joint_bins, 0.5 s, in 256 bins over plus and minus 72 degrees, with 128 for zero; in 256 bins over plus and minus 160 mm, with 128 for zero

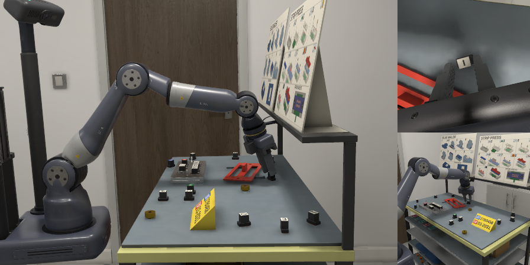R joints 9 45 54 9 62 -27, 691 -72 41, 33 9 -94, 25 -97 0, 31. Torso joints 363. Base. Camera 351 -1225 342, 11 98 -15, 99 -11 -4

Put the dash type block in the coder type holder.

128 129 127 128 127 128 71 128 128 128 128
